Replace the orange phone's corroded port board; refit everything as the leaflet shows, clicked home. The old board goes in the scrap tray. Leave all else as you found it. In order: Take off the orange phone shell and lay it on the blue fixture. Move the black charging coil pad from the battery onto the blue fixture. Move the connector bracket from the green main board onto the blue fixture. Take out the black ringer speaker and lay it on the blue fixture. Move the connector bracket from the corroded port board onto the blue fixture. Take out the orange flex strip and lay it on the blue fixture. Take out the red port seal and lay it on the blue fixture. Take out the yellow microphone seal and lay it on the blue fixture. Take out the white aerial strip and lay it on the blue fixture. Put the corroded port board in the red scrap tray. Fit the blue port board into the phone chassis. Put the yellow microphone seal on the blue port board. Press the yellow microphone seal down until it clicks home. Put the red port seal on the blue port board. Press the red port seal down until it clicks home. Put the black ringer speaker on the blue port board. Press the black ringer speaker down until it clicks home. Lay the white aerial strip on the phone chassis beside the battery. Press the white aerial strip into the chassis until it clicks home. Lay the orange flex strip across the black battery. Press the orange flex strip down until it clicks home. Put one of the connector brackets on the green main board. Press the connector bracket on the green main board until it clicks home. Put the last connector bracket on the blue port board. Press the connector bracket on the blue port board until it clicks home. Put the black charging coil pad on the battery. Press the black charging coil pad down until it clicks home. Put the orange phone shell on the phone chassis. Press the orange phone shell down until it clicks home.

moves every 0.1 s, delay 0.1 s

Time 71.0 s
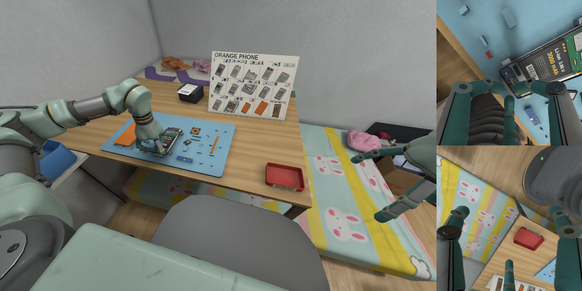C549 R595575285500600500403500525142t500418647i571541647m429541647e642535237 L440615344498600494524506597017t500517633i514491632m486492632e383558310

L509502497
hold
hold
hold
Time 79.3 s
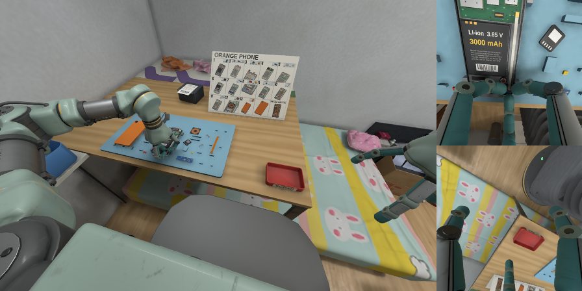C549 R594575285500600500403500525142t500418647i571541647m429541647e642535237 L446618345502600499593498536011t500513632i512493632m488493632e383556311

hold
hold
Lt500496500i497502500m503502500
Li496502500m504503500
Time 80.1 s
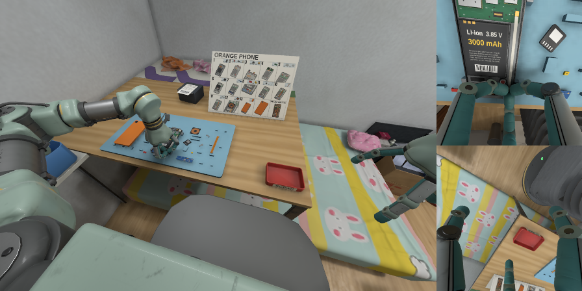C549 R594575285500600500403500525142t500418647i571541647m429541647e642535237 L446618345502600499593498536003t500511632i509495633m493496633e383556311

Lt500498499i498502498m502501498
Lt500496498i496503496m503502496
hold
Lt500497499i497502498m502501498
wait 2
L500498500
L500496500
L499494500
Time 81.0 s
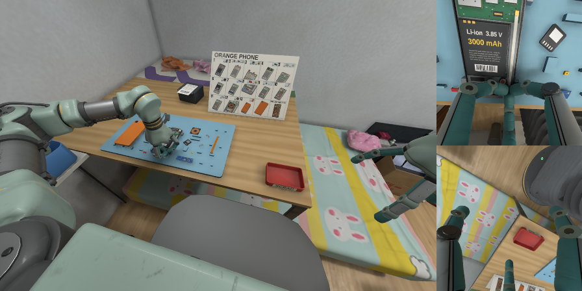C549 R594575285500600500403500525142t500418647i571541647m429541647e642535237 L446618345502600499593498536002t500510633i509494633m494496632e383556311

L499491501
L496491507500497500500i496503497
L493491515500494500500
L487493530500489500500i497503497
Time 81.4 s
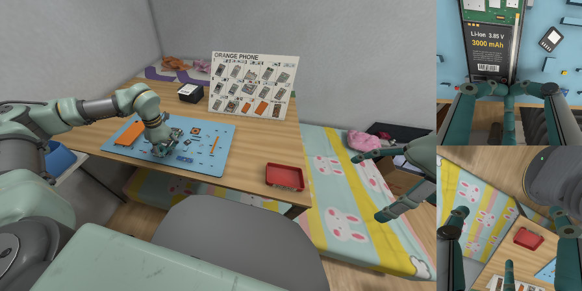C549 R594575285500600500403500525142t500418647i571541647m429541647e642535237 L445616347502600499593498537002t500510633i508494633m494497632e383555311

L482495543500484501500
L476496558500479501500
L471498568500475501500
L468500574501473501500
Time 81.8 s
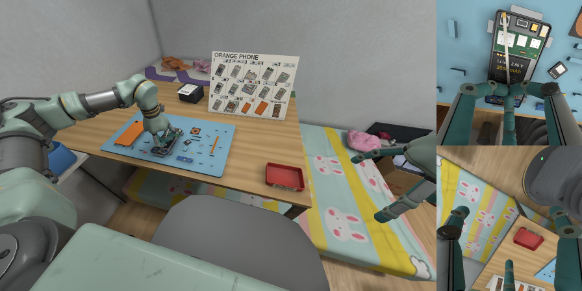C549 R594575285500600500403500525142t500418647i571541647m429541647e642535237 L438615364502600499582499557002t500510633i508494633m494497632e386555314

L467502575501472501500
L470505569501475501500
L474507559501478501500
L481509543501484501500t500497498i497504497
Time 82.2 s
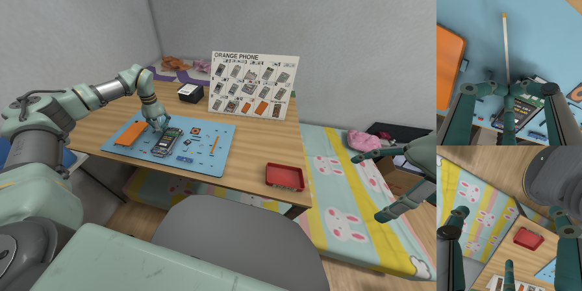C549 R594575285500600500403500525142t500418647i571541647m429541647e642535237 L429617385502600499565499576002t500510633i508494633m494497632e395555321

L487510529501489501500i497505497m503502498
L492510516501493501500
L496509508
L498507502i498504498m501501499
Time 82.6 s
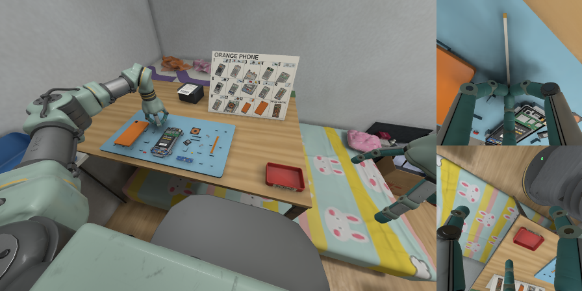C549 R594575285500600500403500525142t500418647i571541647m429541647e642535237 L427620390501600500559500581001t500510633i508494633m495497631e400557324

L499505500
L500503499501500500500
L500501499
hold
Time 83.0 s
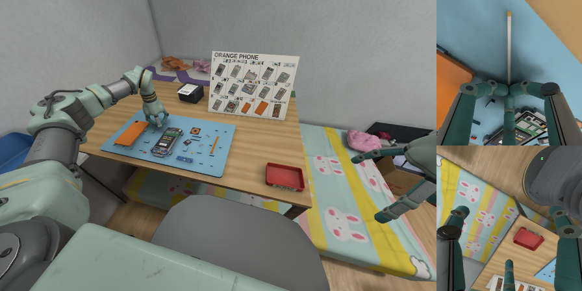C549 R594575285500600500403500525142t500418647i571541647m429541647e642535237 L426621390501600500559499581001t500510633i508494633m494497632e400558324

L500499499
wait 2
Lt500499499i499502499
Lt500500501i499500500m501500500
Lt500502500i501499500m499499500
Lt500503500i503498500m497498500
Lt500503499m495497500
L500499499t500502500i503499500m495497501
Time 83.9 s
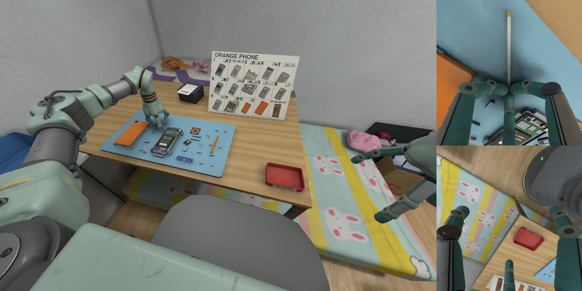C549 R594575285500600500403500525142t500418647i571541647m429541647e642535237 L426622391501600500559499581008t500513632i511493633m491495632e400558324

hold
Li501501500
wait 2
L500495499t500504500i503498499m496498500
L500491498
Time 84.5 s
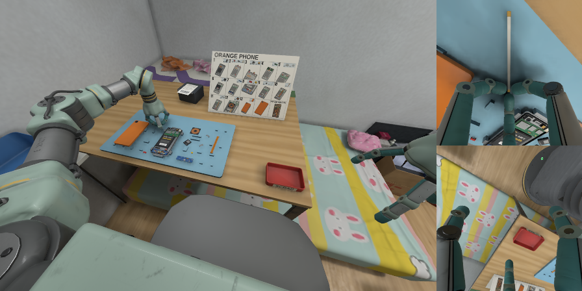C549 R594575285500600500403500525142t500418647i571541647m429541647e642535237 L426622391501600500559499581012t500514633i512493633m488493632e400558324

L501486495500499500500
L502482488500498500500
L507482473500494500500
L512484456500490500500
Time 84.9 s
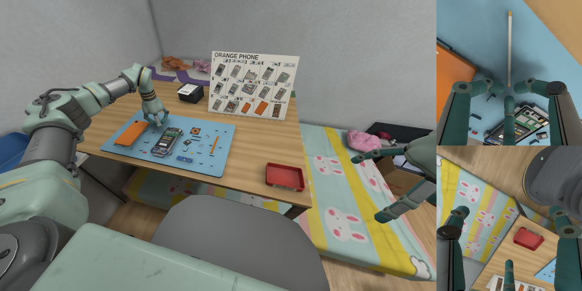C549 R594575285500600500403500525142t500418647i571541647m429541647e642535237 L428617387501600500556499583018t500517633i515491632m485491632e398556323

L516487439500485500500
L519490428500482501500
L520493421499480501500
L521496421499480500500
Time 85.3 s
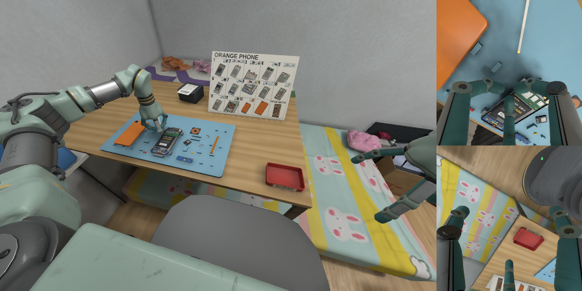C549 R594575285500600500403500525142t500418647i571541647m429541647e642535237 L433614367500600501541499591018t500517633i515491632m485491632e387555314

L519499429499483500500
L516501441499486500500
L512503456499490500500
L508503470499492500500
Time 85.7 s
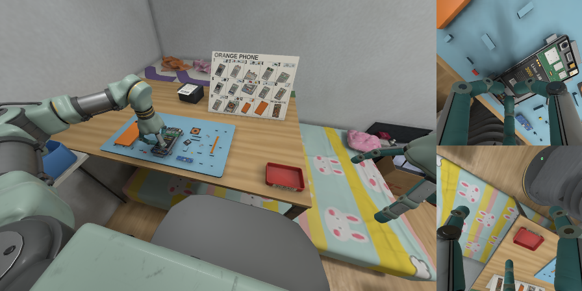C549 R594575285500600500403500525142t500418647i571541647m429541647e642535237 L438615351500600501528499596018t500517633i515491632m485491632e381557308

L504502482
L502501490
hold
hold
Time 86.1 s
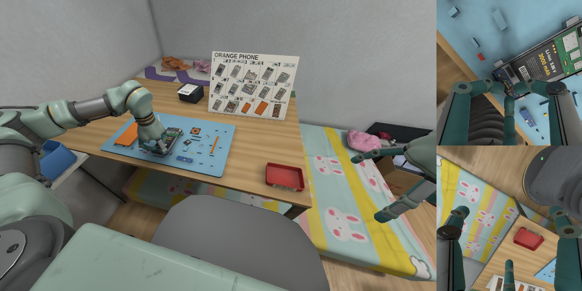C549 R594575285500600500403500525142t500418647i571541647m429541647e642535237 L439615346500600500524500597018t500517633i515491632m485491632e380557307

L500499499
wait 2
L500503499
L500506499
L500508500
L500507500
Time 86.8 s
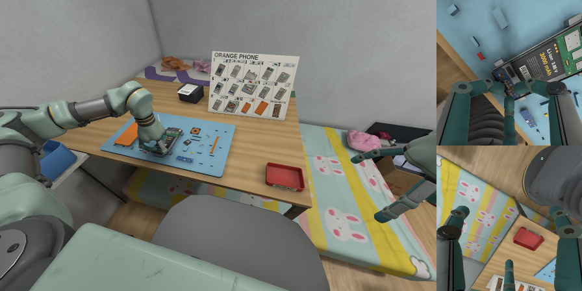C549 R594575285500600500403500525142t500418647i571541647m429541647e642535237 L439617346500600500524500597018t500517633i515491632m485491632e380558307

L500505500
L500504499
hold
hold
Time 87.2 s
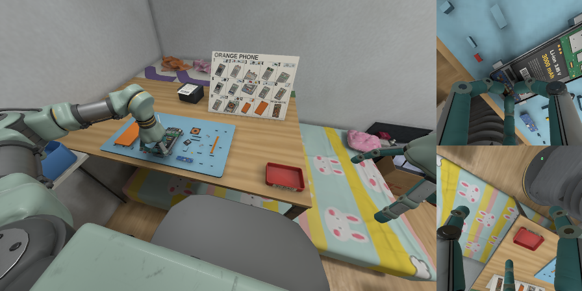C549 R594575285500600500403500525142t500418647i571541647m429541647e642535237 L439619347500600500524500597018t500517633i515491632m485491632e380559307

hold
Lt500495500i497502500m503502500
Lm504502500
Lt500495500i496502500
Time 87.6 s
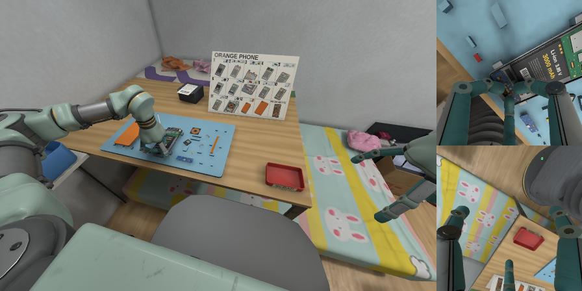C549 R594575285500600500403500525142t500418647i571541647m429541647e642535237 L439619347500600500524500597012t500513632i513492632m488493632e380559307

Lt500496500i496502501m504502501
Lt500496500m504502500
Lt500496500i501500501m500499500
Lt500496500m500499499
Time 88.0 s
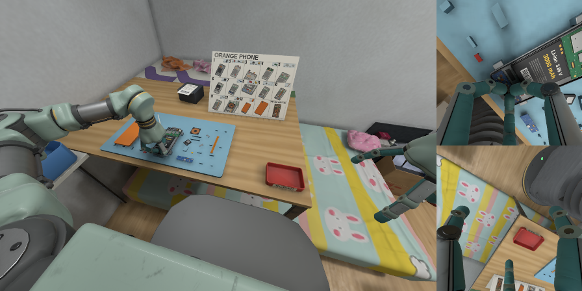C549 R595575285500600500403500525142t500418647i571541647m429541647e642535238 L439619347500600500524500597007t500508632i512493633m489494633e380559307

L500500500t500495500
Lt500499499i497502498m504502498
Lt500499498i495503497m506504497
hold
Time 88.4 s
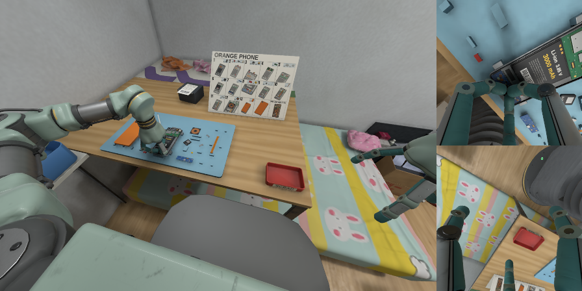C549 R594575285500600500403500525142t500418647i571541647m429541647e642535238 L439619347500600500524500597005t500506632i512494632m489494633e380559307

Lt500500499
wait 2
L500498500
L500496500
L500493500
L501490499
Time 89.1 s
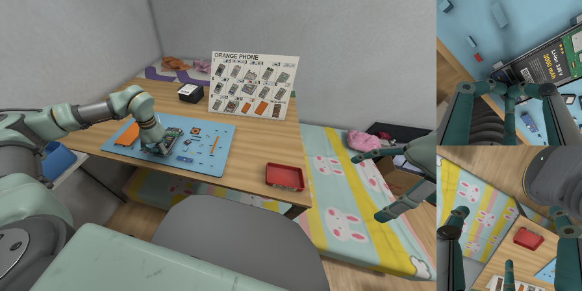C549 R594575285500600500403500525142t500418647i571541647m429541647e642535238 L439618347500600500524500597004t500506631i512494632m489495633e380559307

L507489498
L516490495
L532490491
L547491487
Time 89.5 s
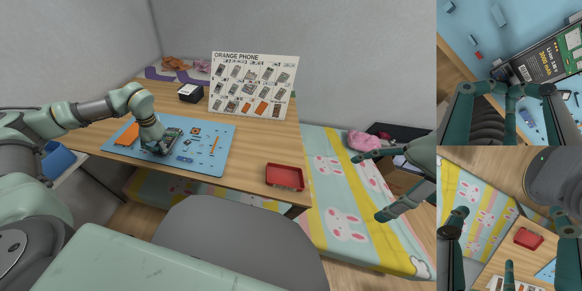C549 R594575285500600500403500525142t500418647i571541647m429541647e642535237 L441616346500600500524500597004t500506631i512495632m489496633e382558309

L562492483
L573493481
L580494479
L583494478500499500500
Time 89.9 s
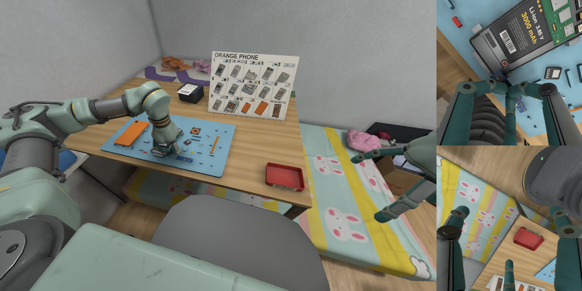C549 R595575285500600500403500525142t500418647i571541647m429541647e642535237 L459614342500600500524500597004t500506631i512495632m489497632e395560321

L584495477
L584495477
L583496478
L583496477
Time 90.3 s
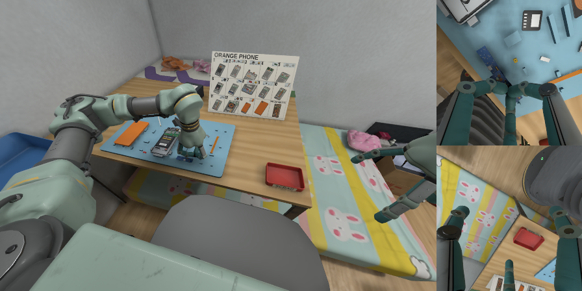C549 R594575285500600500403500525142t500418647i571541647m429541647e642534237 L484613336499600500524500597004t500506631i512495632m489497632e418562333

L583497477
L584497477e587506513
L584497478500499499500e588507506
L583498477
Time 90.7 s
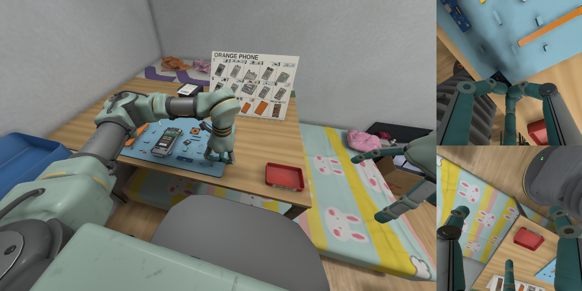C549 R594575285500600500403500525142t500418647i571541647m429541647e642534237 L512612329499600500523500597004t500506631i512495632m489497632e443563338

L583498477
L583499477
L582499478
L580499479
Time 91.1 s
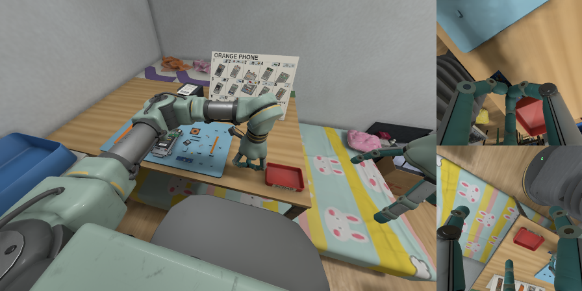C549 R594576285500600500403500525142t500418647i571541647m429541647e642535237 L534612323499600500523501597004t500506631i512495632m489497632e469563336

L570499481
L558500484
L542500488
L529501491
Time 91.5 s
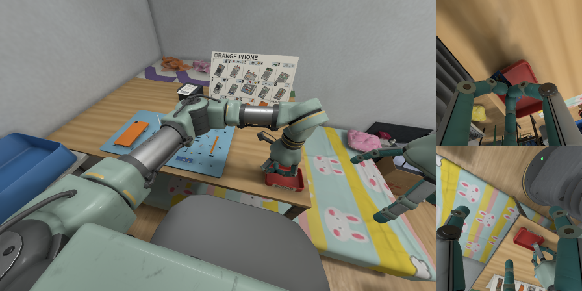C548 R595576283500600500404500527142t500418647i571541647m429541647e642535235 L558613316499600500524501597004t500506631i512495632m489497632e489562329

hold
L508500497
hold
L500499499500499500500
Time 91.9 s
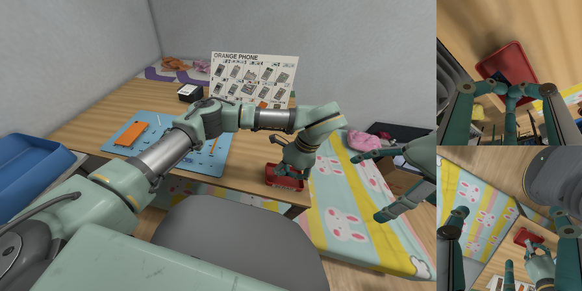C548 R595576283500600500404500527142t500418647i571541647m429541647e642535235 L562613315500600500524500597004t500506631i512495632m489497632e493562327

Le503505498
hold
hold
R499498499
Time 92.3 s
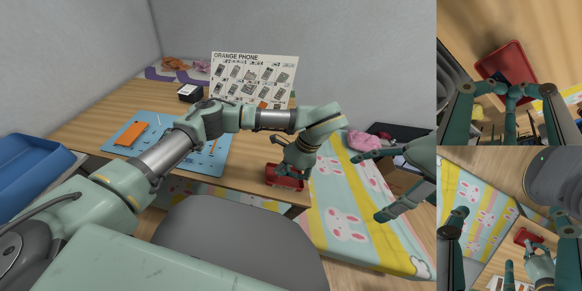C549 R594576285500600500403500525142t500418647i571541647m429541647e641535238 L561613317500600500522500598004t500506631i512495632m489497632e492563327

hold
L498500499
L496505498
L493512498500499500500
L493518498
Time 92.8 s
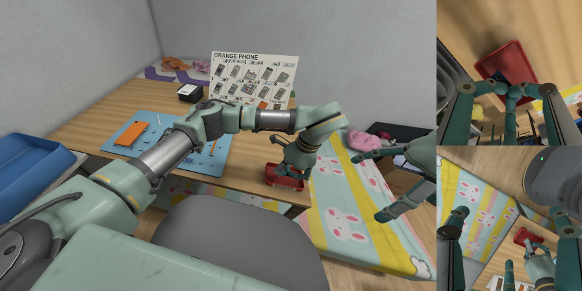C549 R594575285500600500403500525142t500418647i571541647m429541647e641534238 L560614317500600500522500598004t500506631i512495632m489497632e491564327

L494521498
L496520499
L497516499e499508499
L498511499e498503500
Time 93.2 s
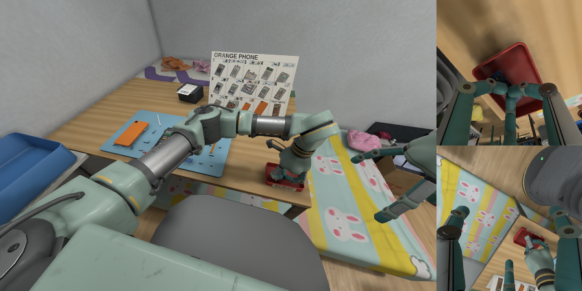C549 R594575285500600500403500525142t500418647i571541647m429541647e642534238 L559620316499600500521501598004t500506631i512495632m489497632e490568327

L498507500e498498501
hold
hold
hold
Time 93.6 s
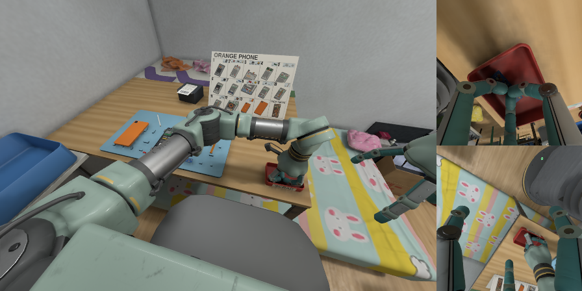C549 R594575285500600500403500525142t500418647i571541647m429541647e641534237 L559623316500600500521500598004t500506631i512495632m489497632e489567328

hold
hold
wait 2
L498498499
hold
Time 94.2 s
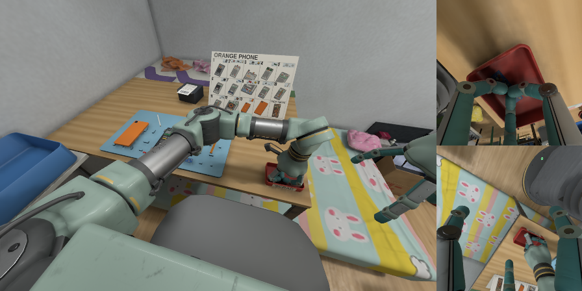C549 R594575285500600500403500525142t500418647i571541647m429541647e642534237 L559623316500600500521500598004t500506631i512495632m489497632e489567328

hold
hold
hold
L499499499t500501500i496501498m505500497
Lt500505501i499499499m501498499
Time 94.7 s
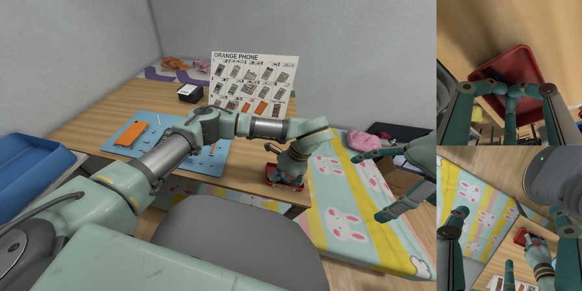C549 R594575285500600500403500525142t500418647i571541647m429541647e642534238 L558622316499600500521500598004t500506631i512495632m489497632e489567328

Lt500510502i502497501m497496500
Lt500510501i503497500m496495500
Li503497501
Li502499500
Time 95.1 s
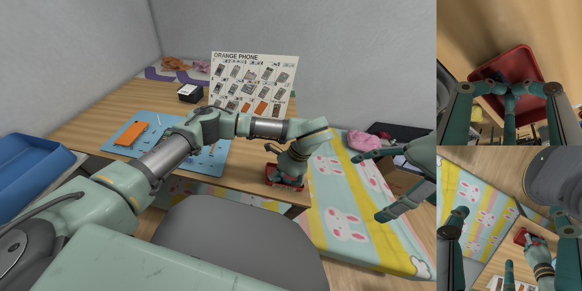C549 R594575285500600500403500525142t500418647i571541647m429541647e642534238 L558623316499600500521500598015t500516632i513492632m487493632e489567328

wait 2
Lt500500501
hold
L499497499
L499495499
L499490499
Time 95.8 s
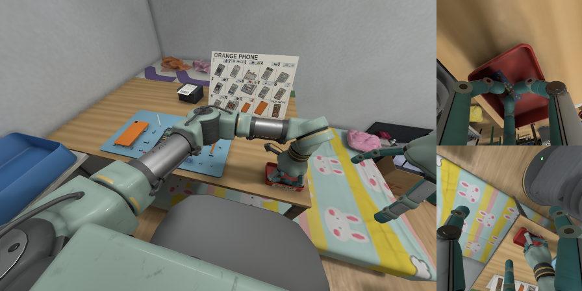C549 R594575285500600500403500525142t500418647i571541647m429541647e642534238 L558622316499600500521500598018t500517633i515492632m485492632e489567328

L499485499
L499482499
L499480499
L499482499
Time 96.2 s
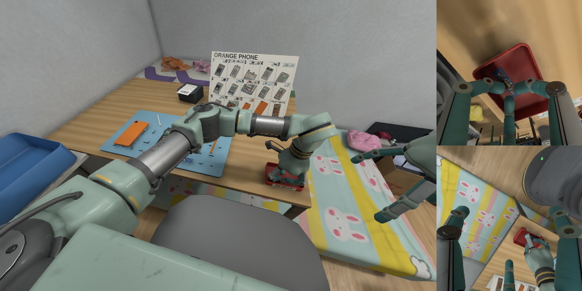C549 R594575285500600500403500525142t500418647i571541647m429541647e642534238 L558617316500600500521500598018t500517633i515492632m485492632e489564328

hold
hold
hold
hold
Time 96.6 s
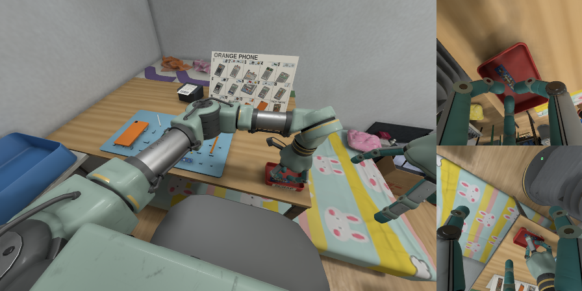C549 R594575285500600500403500525142t500418647i571541647m429541647e642534238 L558615316499600500521500598018t500517633i515492632m485492632e490562328

hold
L492497501500506500500t500499500i499500500m501500500
L483495503500514500500
L468494507500529499500
L454495510500543499500
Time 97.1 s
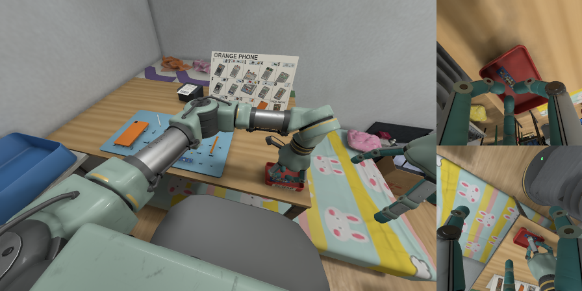C548 R595575283500600500404500527142t500418647i571541647m429541647e642534235 L555614316500600500538500593016t500516633i514492632m486492632e488561330

L440496513500557499500
L429496515500568500500e432483522
L422497516500575500500
L419498516500578501500
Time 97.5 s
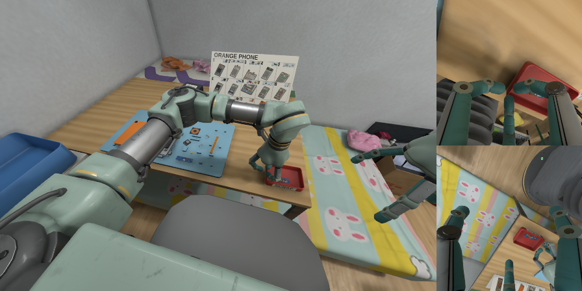C549 R594575285500600500403500525142t500418647i571541647m429541647e642534237 L534614322500600501587499550016t500516633i514492632m486492632e468556337

L418499516500579501500
L418499516500580501500
L418499516499580500500
L418500516499580500500
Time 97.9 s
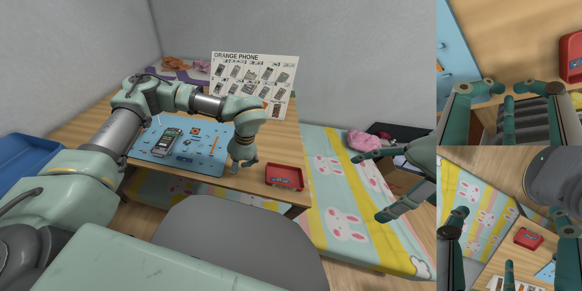C549 R594575285500600500403500525142t500418647i571541647m429541647e642535237 L510614327500600501596500471016t500516633i514492632m486492632e444548339

L418500516499580500500
L419501516499580500500
L420501516500579500500
L422502516500577500500
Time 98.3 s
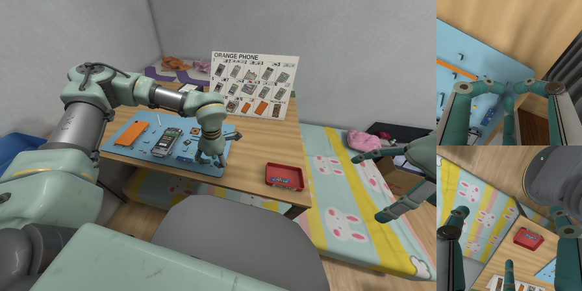C549 R594575285500600500403500525142t500418647i571541647m429541647e642535237 L489614331501600500553500415016t500516633i514492632m486492632e420541333

L430502514500568500500
L441503512500558501500
L456503508500545501500
L468503506500533501500
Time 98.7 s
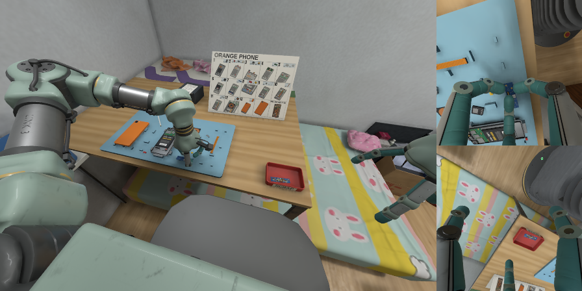C549 R594575285500600500403500525142t500418647i571541647m429541647e642535237 L469616336501600500487500401016t500516633i514492632m486492632e403538325

L481502503500520500500
hold
L495500500500504500500
hold
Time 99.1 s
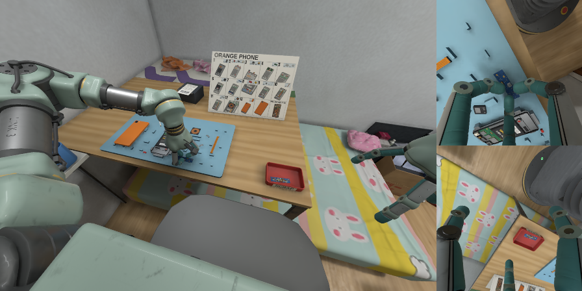C549 R595575285500600500403500525142t500418647i571541647m429541647e642535237 L465616336501600500475500403016t500516633i514492632m486492632e399538323

hold
hold
L501503499500499500500
L502506498500498500500
L502508498
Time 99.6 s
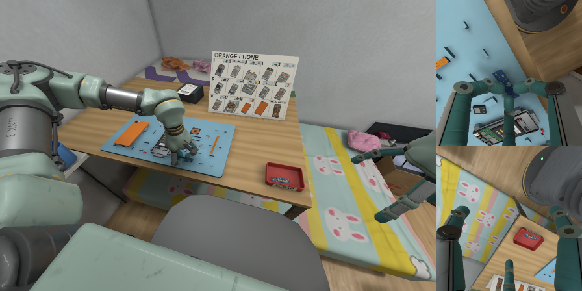C549 R594575285500600500403500525142t500418647i571541647m429541647e642535237 L465617336500600500475500403016t500516633i514492632m486492632e399538323

L501507499
L500505499
L500504499
hold
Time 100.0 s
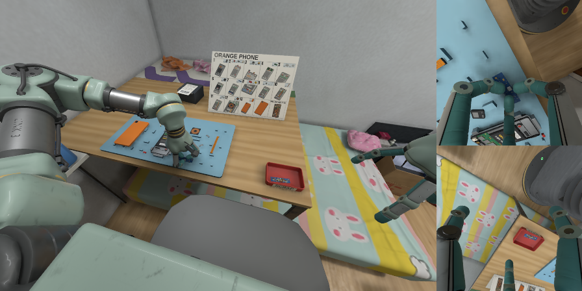C549 R594575285500600500403500525142t500418647i571541647m429541647e642535237 L466619336500600500476500403016t500516633i514492632m486492632e400539323

hold
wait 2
Lt500495499i496503500m504503500
hold
Lt500495500m504503500
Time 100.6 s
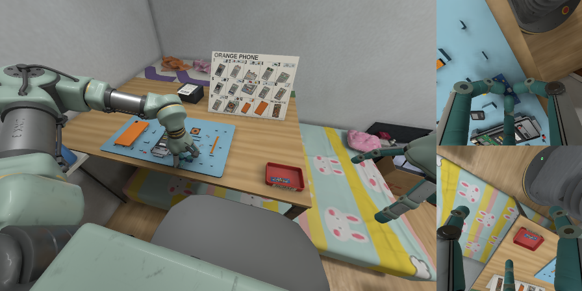C549 R595575285500600500403500525142t500418647i571541647m429541647e642535237 L466620336500600500476500403012t500514633i512493633m488493633e400540323

Lt500496500i496502500m504503500
Lt500496500i496502500m504502500
Lt500496500i496502500m504502500
Lt500499499i498501498m502501498
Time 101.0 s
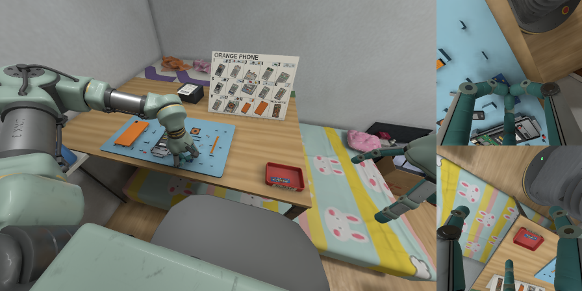C549 R595575285500600500403500525142t500418647i571541647m429541647e642535237 L466620336500600500476500403004t500509633i509495633m491495633e400540323

Lt500498497i496503496m505502496
Lt500497497i495503495m505503495
hold
hold
